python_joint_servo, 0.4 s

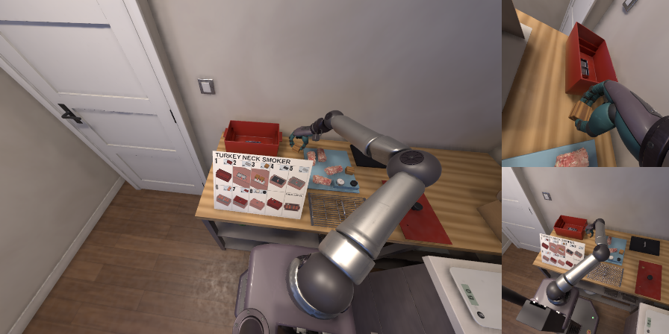R joints 39 69 61 67 -25 51 -62, 674 0 144, 0 -1 -100, 45 89 -1, 33, tips 15 22 124, 24 70 126, 6 70 125, -11 43 56, -22 42 51. Torso joints 794. Base. Camera 17 162 791, 60 8 -80, 13 -99 0
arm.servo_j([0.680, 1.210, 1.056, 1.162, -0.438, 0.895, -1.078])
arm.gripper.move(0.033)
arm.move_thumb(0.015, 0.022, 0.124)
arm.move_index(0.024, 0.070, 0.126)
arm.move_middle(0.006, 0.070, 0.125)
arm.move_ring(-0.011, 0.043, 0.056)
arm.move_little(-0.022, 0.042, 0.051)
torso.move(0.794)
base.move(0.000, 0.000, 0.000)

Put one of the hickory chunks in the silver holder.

arm.servo_j([0.462, 1.038, 0.881, 1.212, -0.429, 0.646, -0.579])
arm.gripper.move(0.018)
arm.move_thumb(0.017, 0.040, 0.120)
arm.move_index(0.023, 0.060, 0.124)
arm.move_middle(0.005, 0.061, 0.122)
